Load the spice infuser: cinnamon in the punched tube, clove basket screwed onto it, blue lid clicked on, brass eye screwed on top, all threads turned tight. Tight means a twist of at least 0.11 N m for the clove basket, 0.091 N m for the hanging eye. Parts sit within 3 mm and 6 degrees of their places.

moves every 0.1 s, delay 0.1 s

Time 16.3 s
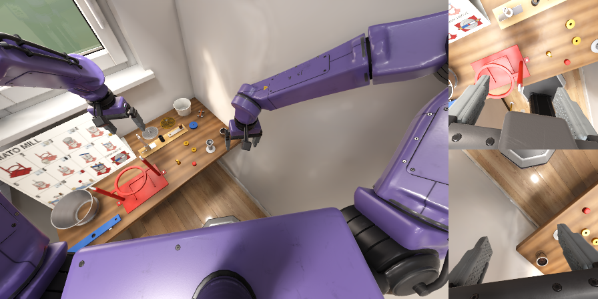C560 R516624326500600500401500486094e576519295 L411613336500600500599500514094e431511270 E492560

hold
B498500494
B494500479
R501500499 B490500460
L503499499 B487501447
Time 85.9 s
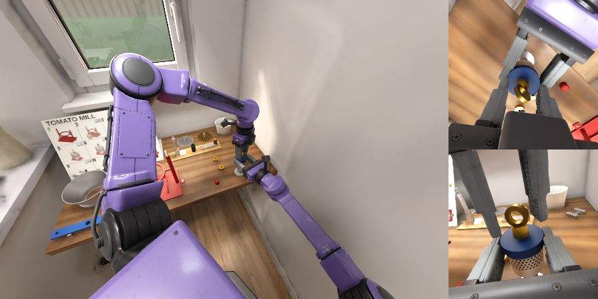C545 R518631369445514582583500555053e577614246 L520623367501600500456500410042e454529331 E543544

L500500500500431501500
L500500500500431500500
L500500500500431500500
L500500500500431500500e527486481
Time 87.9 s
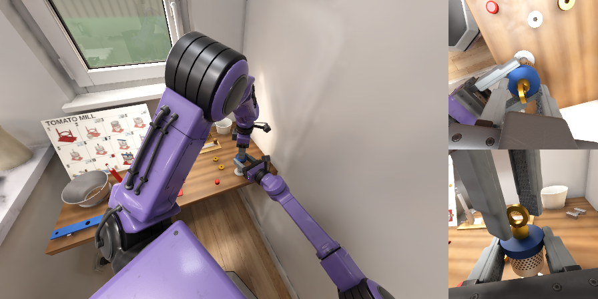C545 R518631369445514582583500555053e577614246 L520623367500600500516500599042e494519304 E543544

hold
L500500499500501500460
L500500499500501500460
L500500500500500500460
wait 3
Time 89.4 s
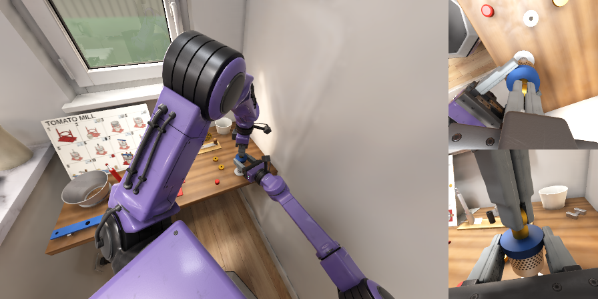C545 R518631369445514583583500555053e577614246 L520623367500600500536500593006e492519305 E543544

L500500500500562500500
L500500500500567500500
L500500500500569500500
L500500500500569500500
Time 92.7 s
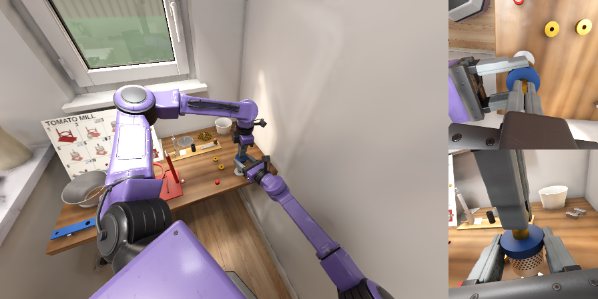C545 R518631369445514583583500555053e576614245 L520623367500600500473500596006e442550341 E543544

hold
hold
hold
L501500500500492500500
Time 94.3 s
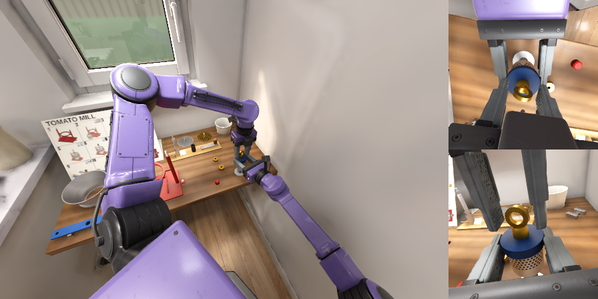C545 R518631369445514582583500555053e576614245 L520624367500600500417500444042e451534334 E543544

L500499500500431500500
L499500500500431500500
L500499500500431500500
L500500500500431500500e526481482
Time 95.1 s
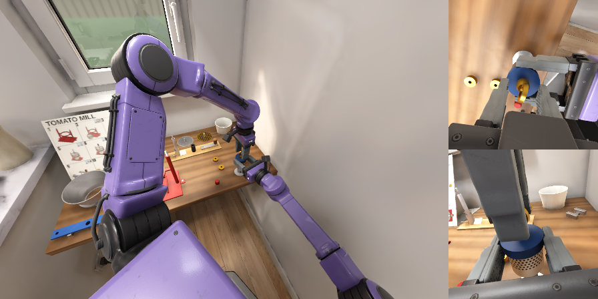C545 R518631369445514582583500555053e576614245 L520624367500600500562500422042e468520321 E543544

L500499500500431500500e528493480
L500499500500431500500
L500500500500431500500
L500500500500431500500
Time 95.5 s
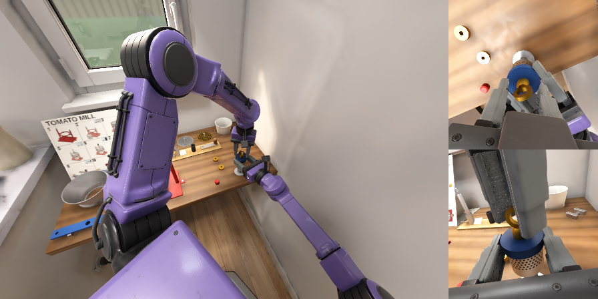C545 R518631369445514583583500555053e577614246 L520623367500600500600500493042e478518314 E543544

L500500500500431500500
L500500500500431500500
L500500500500431500500
L500500500500436500500
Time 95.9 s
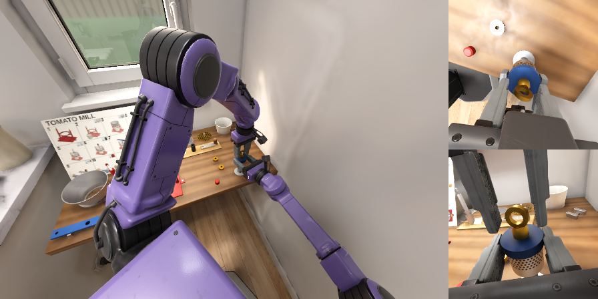C545 R518631369445514582583500555053e577614246 L519623367500600500573500568042e489518307 E543544

L500500500500445500500
L500500500500460500500
L500500500500477500500
hold
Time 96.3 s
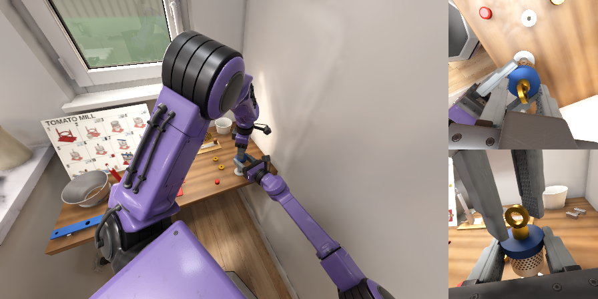C545 R518631369445514582583500555053e577614246 L519623367500600500520500598042e494520304 E543544

hold
hold
L500500499500501500460
L501499499500501500460
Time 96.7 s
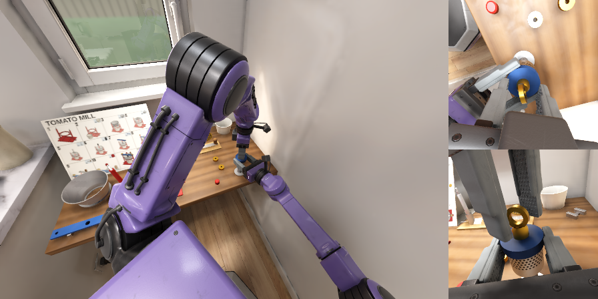C545 R518631369445514582583500555053e577614246 L519623367500600500516500599042e495520303 E543544

L501499500500501500460
L500500500500500500486
L500500500
hold
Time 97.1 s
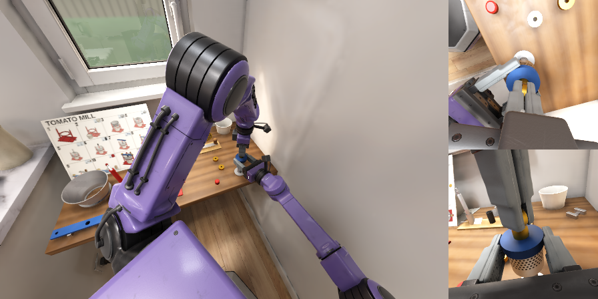C545 R518631369445514582583500555053e577614246 L520623367500600500516500599006e494520303 E543544

L500500499500502500500
L500500499500514500500
L500500499500529500500
L500500500500546500500
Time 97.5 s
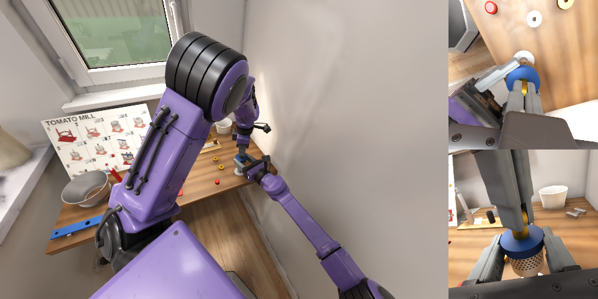C545 R518631369445514582583500555053e577614246 L520623367500600500529500596006e493519304 E543544

L500500500500558500500e475495517
L500500500499566500500
L500500500499569500500
L500500500499569500500
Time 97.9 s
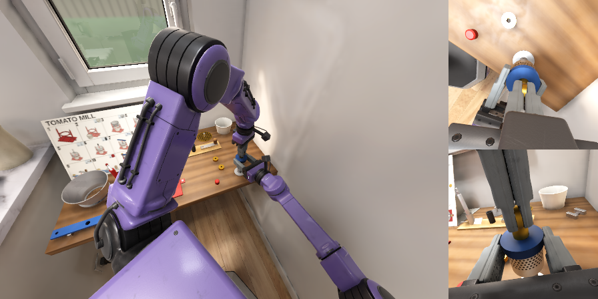C545 R518631369445514583583500555053e577614245 L520623367500600500586500552006e485518310 E543544

L500500500500569500500
L500500500500569500500
L500500499500569500500
L500500500500569500500
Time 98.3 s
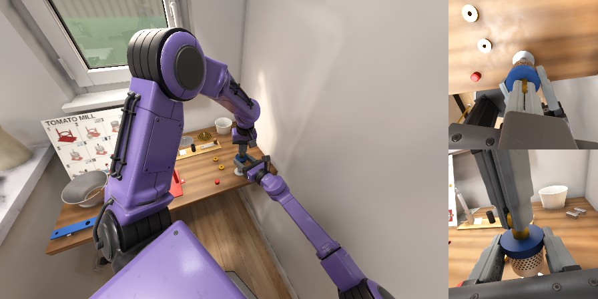C545 R518631369445514583583500555053e577614246 L520623367500600500598500482006e475518316 E543544

L500500500499569500500e468510523
L500500500499569500500
L500500500499569500500
L500500499500569500500
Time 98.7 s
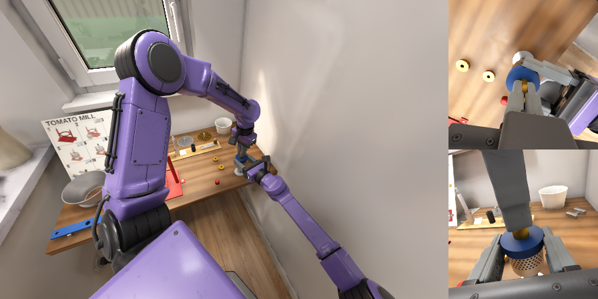C545 R518631369445514583583500555053e577614245 L520624367500600500554500416006e465522324 E543544

L500500499500569500500e471519520
L500500499500569500500
L500500500499569500500
L500500500499569500500
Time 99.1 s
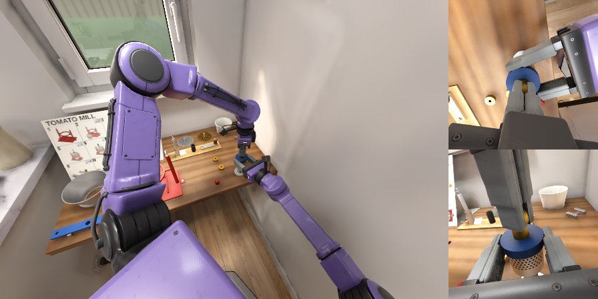C545 R518631369445514583583500555053e577614245 L520623367500600500475500403006e455529330 E543544

L500500500500569500500
L500500499500569500500e479525516
L500500499500569500500
L500500499499570500500
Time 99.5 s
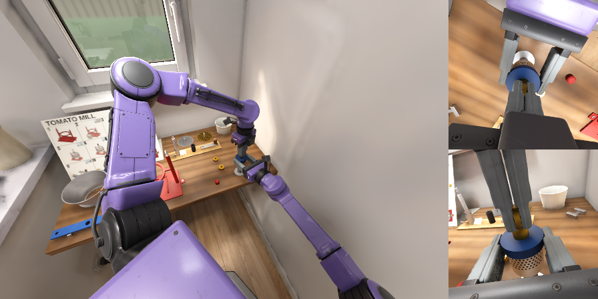C545 R518631369445514583583500555053e577614245 L520624367500600500408500462006e449537336 E543544

L500500500499570500500
L500500500499569500500
L500500499500569500500e488523509
L500500499500569500500
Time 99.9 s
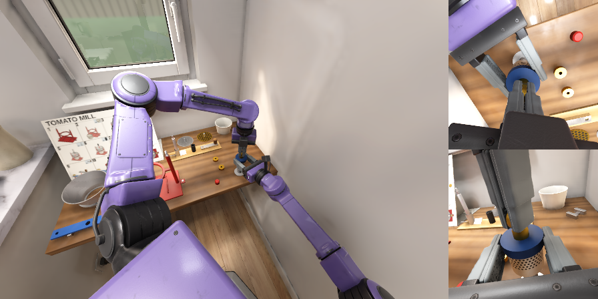C545 R518631369445514582583500555053e576614245 L520624367500600500405500532006e445544339 E543544

L500500499500568500500
L500500500499560500500
L500500500499550500500
L500500500499532500500
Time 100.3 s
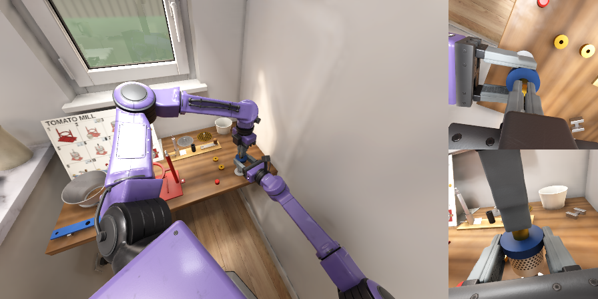C545 R518631369445514583583500555053e577614246 L520624367500600500454500589006e442550341 E543544

hold
hold
R500499499
hold
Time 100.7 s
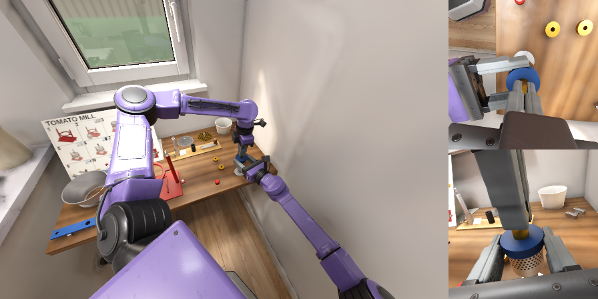C545 R518631370446514583584500555054e577614246 L520624367500600500472500596006e442550341 E543544

hold
R500499499500499500531 L500500499500501500540
L500500499500501500540
L500499499500501500540
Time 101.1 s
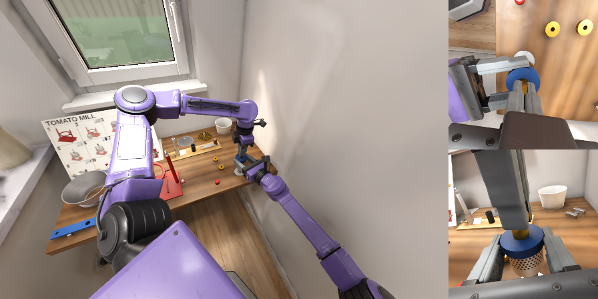C545 R518631369446514583584500555077e577614246 L520624367500600500472500596029e442550341 E543544

L500499500500500500516
hold
hold
R501499498 L500498500
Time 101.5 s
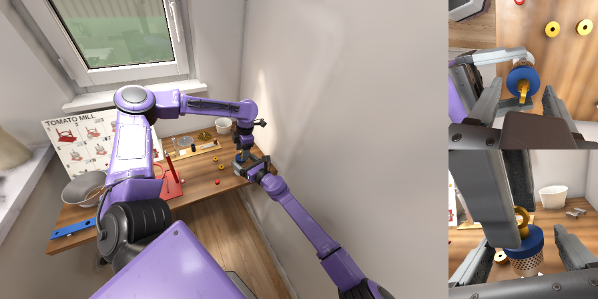C545 R518631369445514582583500555085e577614245 L520623367500600500473500596060e442550341 E543544

R508497487 L500488500
R517495475 L500476500
R524494465 L501464499
R525493462 L501458498
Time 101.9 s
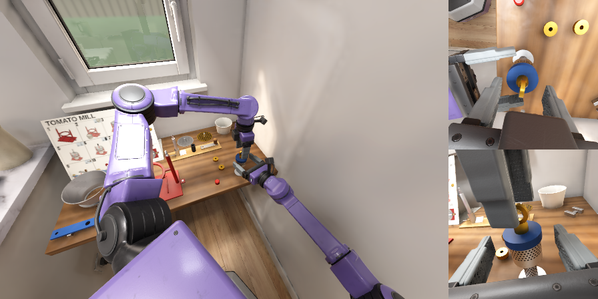C545 R524630361445514583583500555085e586612241 L520615367500600500473500596060e441548340 E543544

R521494466 L501460499
R516495474 L500465500e499491495
R509497485 L499472501
R504499493 L499478501
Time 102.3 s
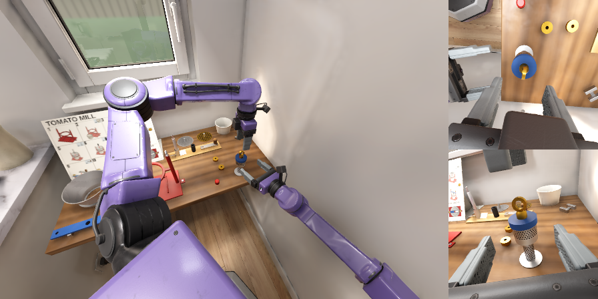C545 R529628353445514583583500555085e597608234 L520603367500600500473500596060e441544339 E543544

L500486500
R500499499
hold
L500500500
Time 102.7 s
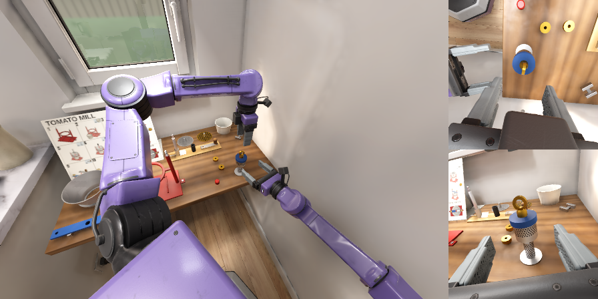C545 R529628353445514582583500555085e597608233 L520601367500600500473500596060e441543338 E543544

hold
hold
hold
hold
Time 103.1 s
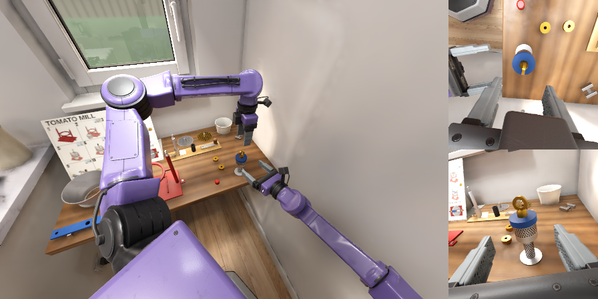C545 R529628353445514582583500555085e597608233 L520601367500600500473500596060e441543338 E543544

hold
hold
hold
hold
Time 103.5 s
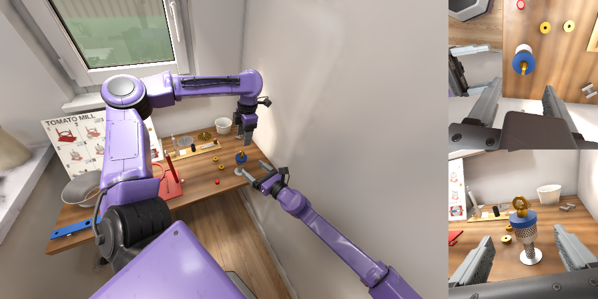C545 R529628353445514582583500555085e597608233 L520601367500600500473500596060e441543338 E543544

done
